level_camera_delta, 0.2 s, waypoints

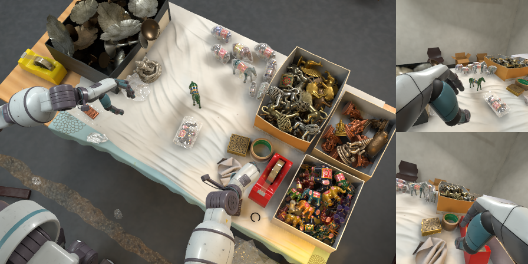R 113 1532 477, 3 93 36, 82 -23 53, 18, tips 21 31 153, 23 85 154, 9 54 93. L -342 1455 742, 51 85 -15, -48 14 -86, 55, tips 21 -20 153, 30 -95 155, 6 -96 154. Camera 1680, -4 92 39, 100 4 0

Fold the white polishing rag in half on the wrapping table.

R493504501500503505499t500500500i500501500m500500500 L500500500501501501501t500500500i500500500
